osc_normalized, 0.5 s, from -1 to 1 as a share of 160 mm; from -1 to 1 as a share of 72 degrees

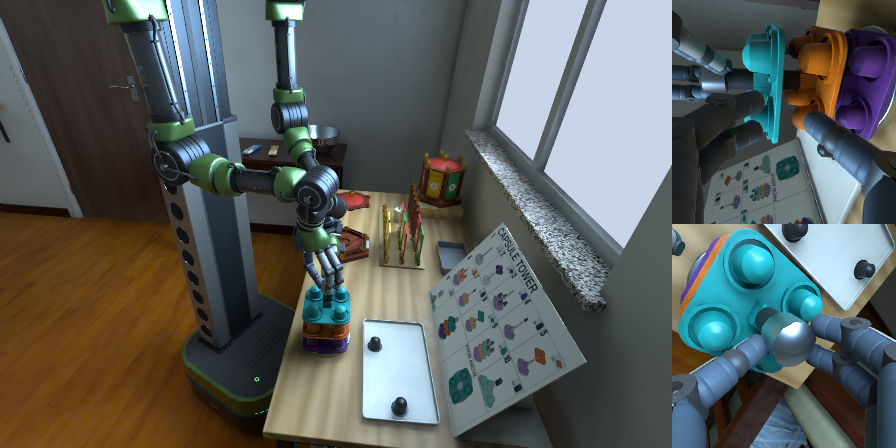R 478 -168 182, 40 -13 -91, 87 -25 42, 26, tips 0 -19 145, 12 26 146, -12 22 146. L 434 -84 117, 51 -85 -15, -7 13 -99, 27, tips 0 23 146, 12 -22 147, -12 -22 146. Base. Camera 809 -675 722, -44 73 -53, 85 53 3

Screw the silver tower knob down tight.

[0.019, 0.017, 0.001, -0.001, -0.001, -0.820, 0.82, 0.000, 0.000, 0.000, 0.000, 0.000, 0.000, 0.000, 0.000, 0.000, 0.000, 0.002, 0.000, 0.000, 0.000, 0.000, 0.56, 0.000, 0.000, 0.000, 0.000, 0.000, 0.000, 0.000, 0.000, 0.000, 0.000, 0.000, 0.000]
